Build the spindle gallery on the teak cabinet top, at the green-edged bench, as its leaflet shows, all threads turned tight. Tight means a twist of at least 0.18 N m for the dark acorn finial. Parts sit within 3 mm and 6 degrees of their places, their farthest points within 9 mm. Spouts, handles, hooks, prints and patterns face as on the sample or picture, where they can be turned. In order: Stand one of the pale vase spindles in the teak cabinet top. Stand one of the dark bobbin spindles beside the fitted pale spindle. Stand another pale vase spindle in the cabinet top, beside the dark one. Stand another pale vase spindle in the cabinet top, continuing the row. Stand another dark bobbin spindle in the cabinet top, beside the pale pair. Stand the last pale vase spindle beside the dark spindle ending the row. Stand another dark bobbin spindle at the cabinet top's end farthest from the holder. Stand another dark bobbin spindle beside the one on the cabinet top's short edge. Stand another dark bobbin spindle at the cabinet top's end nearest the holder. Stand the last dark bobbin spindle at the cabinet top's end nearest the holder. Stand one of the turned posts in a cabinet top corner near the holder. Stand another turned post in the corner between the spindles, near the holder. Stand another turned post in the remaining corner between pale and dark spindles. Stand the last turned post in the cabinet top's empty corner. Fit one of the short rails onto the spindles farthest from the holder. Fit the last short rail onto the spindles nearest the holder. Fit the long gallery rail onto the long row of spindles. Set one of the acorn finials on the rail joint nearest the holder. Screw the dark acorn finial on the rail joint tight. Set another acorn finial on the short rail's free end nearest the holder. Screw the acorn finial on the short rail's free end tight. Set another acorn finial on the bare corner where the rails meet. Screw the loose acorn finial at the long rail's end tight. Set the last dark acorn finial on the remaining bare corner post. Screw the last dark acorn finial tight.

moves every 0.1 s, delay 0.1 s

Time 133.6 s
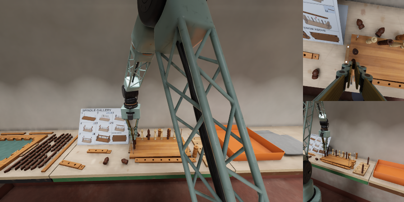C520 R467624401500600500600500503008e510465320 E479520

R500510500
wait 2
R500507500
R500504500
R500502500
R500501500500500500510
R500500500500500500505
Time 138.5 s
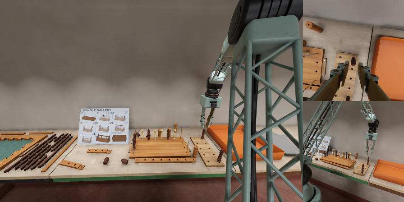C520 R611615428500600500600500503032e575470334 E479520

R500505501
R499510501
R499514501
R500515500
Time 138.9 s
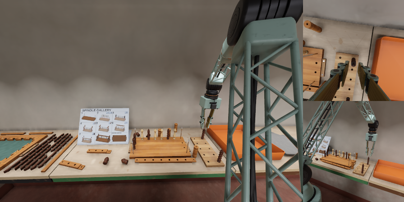C520 R611618428500600499600500503032e575471334 E479520

R500514501
R500512500
R500507500
hold
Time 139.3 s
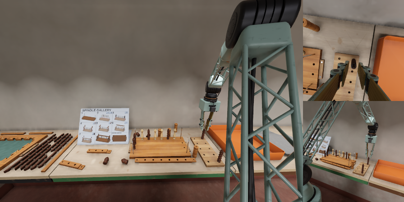C520 R611623428500600499600500503032e576473337 E479520

hold
R500500500500500500468
hold
hold
hold
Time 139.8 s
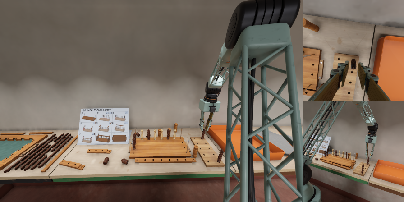C520 R611624428500600500600500503032e576473338 E479520

hold
hold
R500499500
R500493500
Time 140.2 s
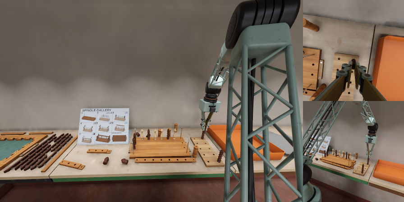C520 R611624428500600500600500503008e576473338 E479520

R498486499
R490479497
R480478495
R467486491
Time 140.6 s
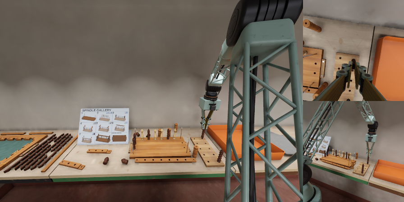C520 R610619428500600500600500503008e574471334 E479520

R457496489
R452503488
R452503487
R453504487
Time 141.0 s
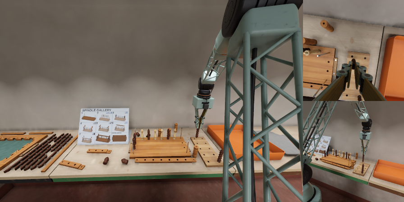C520 R593616424502600500600498503008e565466329 E479520

R453504487
R456504488
R460503490
R470502492
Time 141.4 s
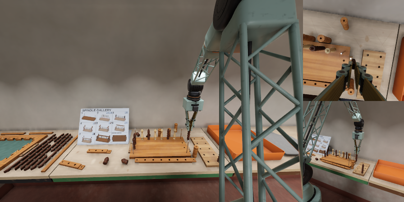C520 R574617418502600500600498503008e556463324 E479520

R480502495
R491502498
hold
R501500500500500501500
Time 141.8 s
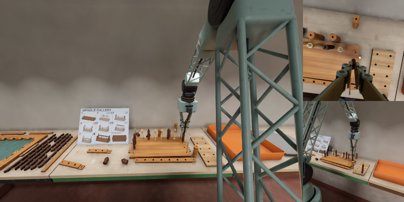C520 R564618416501600500600499503008e553462323 E479520

R500500500
R500501500
R500506500
R500511500
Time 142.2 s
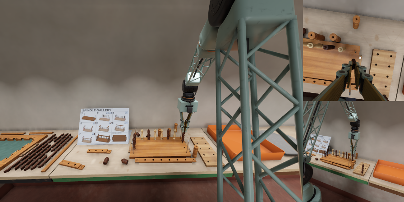C520 R564618416500600500600500503008e553462323 E479520

R500513500
R500513500
R500513501
R500514501
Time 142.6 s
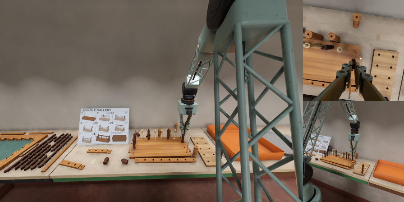C520 R564623416500600500600500503008e553463326 E479520

R500511500
hold
hold
R500507500
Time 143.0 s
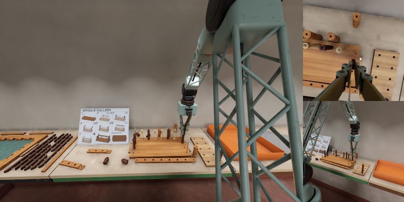C520 R564624416500600500600500503008e553464327 E479520

R500504500
R500502500
R499500500500500500510
R499500500500500500505
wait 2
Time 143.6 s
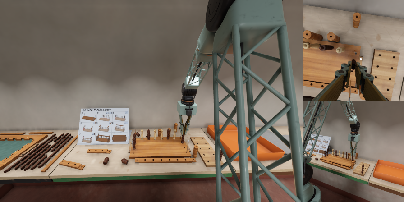C520 R564624416500600500600500503018e553464326 E479520

hold
hold
R500499500500500500518
R500493500
R502485498
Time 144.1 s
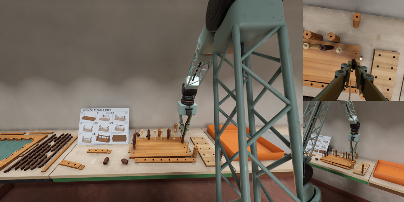C520 R564624416500600500600500503014e553464326 E479520

R511480490
R522480482
R531487473
R536495468
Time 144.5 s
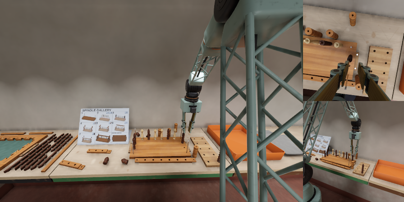C520 R570616411500600500600500503032e554461319 E479520

R539499466
R539500465
R539500465
R540500466
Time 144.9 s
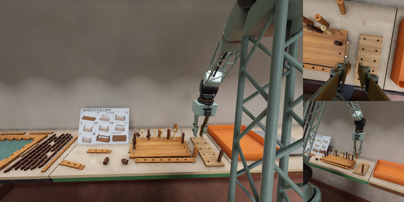C520 R586615396499600501600501503032e560457309 E479520

R540500465
R539501466
R537501467
R534500471
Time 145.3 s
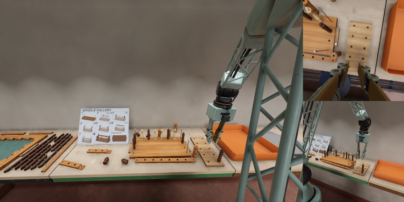C520 R603615382498600501600501503032e565455300 E479520

R526500477
R517500485
R509501493
hold
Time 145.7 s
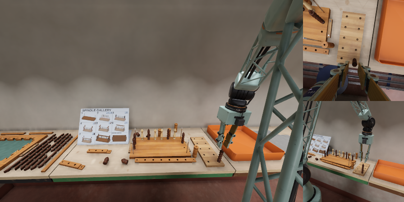C520 R612615373499600501600501503032e568454295 E479520

hold
hold
R500504501
R500509501
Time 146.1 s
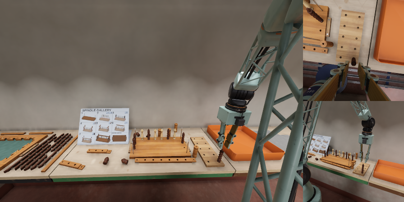C520 R613616373500600500600500503032e568454296 E479520

R501514501
R500515500
R500514500
R500511500
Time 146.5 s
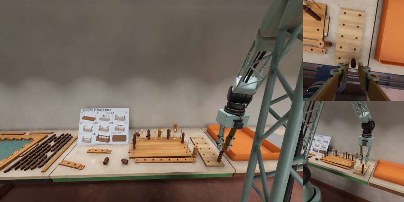C520 R613621373500600500600500503032e570455299 E479520

R500507500
hold
hold
R500500500500500500468
hold
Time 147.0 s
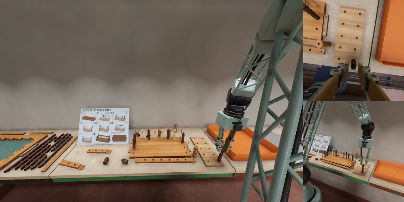C520 R613624373500600500600500503032e571456301 E479520

hold
hold
hold
hold
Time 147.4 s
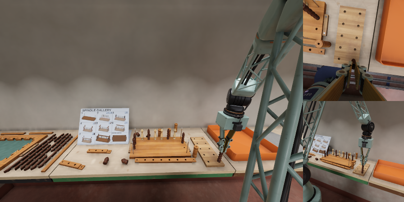C520 R613624373500600500600500503009e571456301 E479520

R500499500
R500492500
R500483500
R498470501
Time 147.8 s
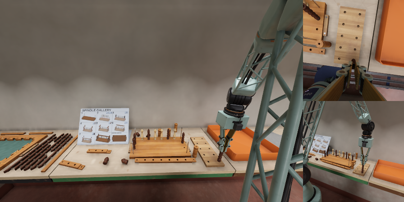C520 R613622373500600500600500503008e571456300 E479520

R494462503
R485458509
R476461516
R466471521
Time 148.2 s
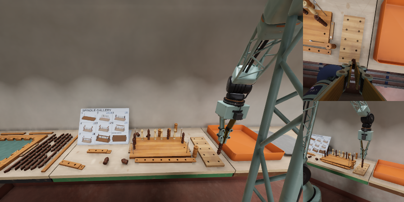C520 R609606376501600500600499503008e564453292 E479520

R459482525
R455493528
R455500528
R455506529
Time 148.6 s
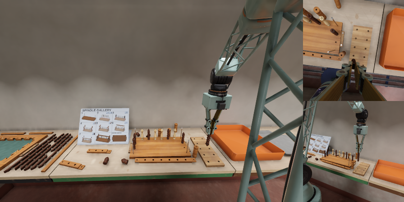C520 R592599386503600499600498503008e558452292 E479520

R455510528
R456516527
R459522525
R467530521
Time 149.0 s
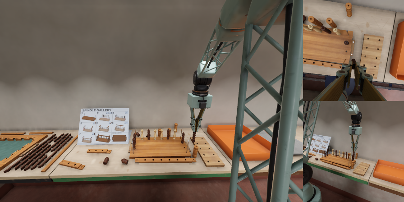C520 R576602396502600499600498503008e554454301 E479520

R475535515
R486531508
R494523503
R499512500
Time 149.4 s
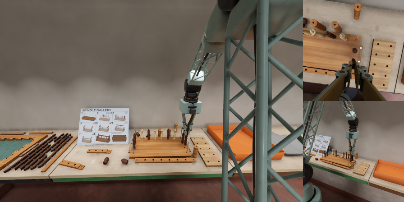C520 R565616403501600499600499503008e552458312 E479520

hold
R500500500
hold
R500501500
R500506500
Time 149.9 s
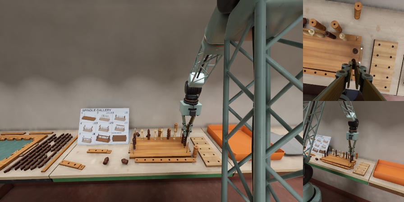C520 R565618403500600500600500503008e553458313 E479520

R500511500
R500514500
R500514500
R500513500
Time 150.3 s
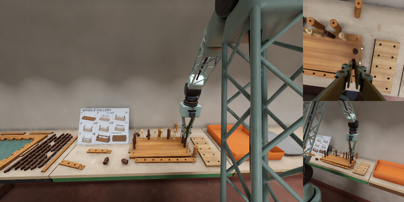C520 R565622403500600499600500503008e553459316 E479520

R500514500
R500512500
hold
hold
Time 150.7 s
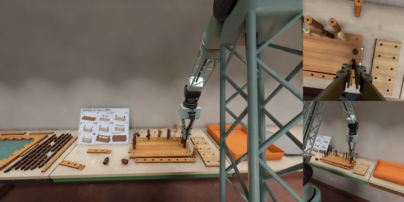C520 R565624404500600500600500503008e553460318 E479520

R500507500
R500504500
R500502500
R499500500500500500510
R499500500500500500505
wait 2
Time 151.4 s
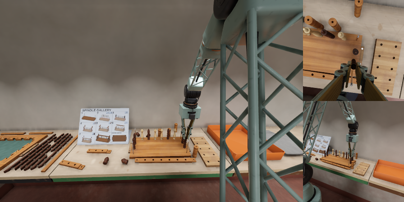C520 R564624403500600500600500503018e553460317 E479520

hold
hold
R501499501500500500536
R501492501
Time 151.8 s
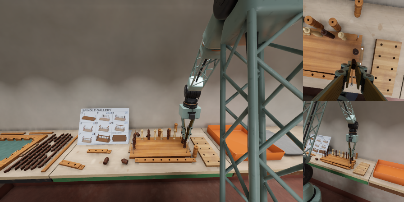C520 R564624403500600500600500503014e553460317 E479520

R503484499
R516480495
R531483492
R542494490
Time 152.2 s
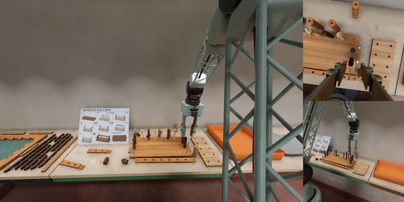C520 R569618402500600500600500503049e554458313 E479520

R543505490
R532513493
R517515495
R505511498
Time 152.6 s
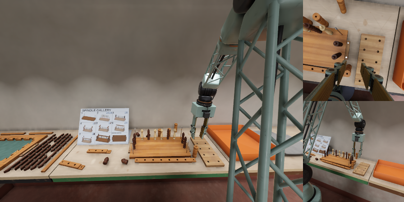C520 R584620399499600500600501503050e560458312 E479520

hold
hold
hold
R498501497500497500500
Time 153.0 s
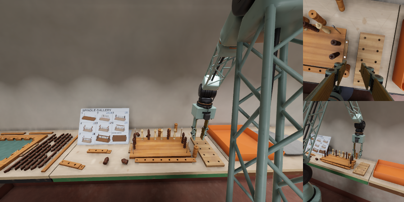C520 R585622398500600500600500503050e561459313 E479520

R496502493500494500500
R494504488500489500500
R491506484500485500500
R490507482500483500500
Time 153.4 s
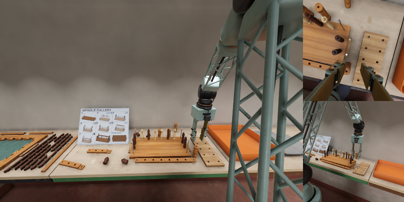C520 R583623395500600500599500515050e560458312 E479520

R490506483500484500500
R492505486500488500500
R495503490500492500500
R498501496
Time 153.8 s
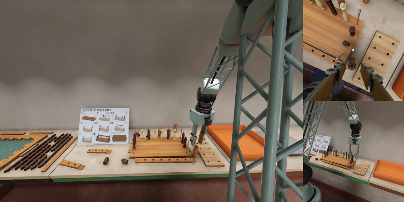C520 R579625388501600501594499535050e558457308 E479520

R499501499499499501500
R500501500
hold
hold
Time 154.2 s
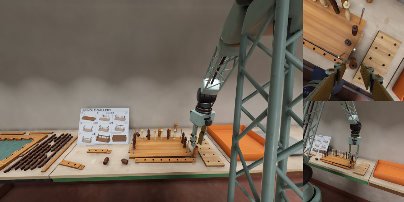C520 R579626387500600500593500537050e558456308 E479520

R500500500
R500502500
R499506499
R499512499
R499515499
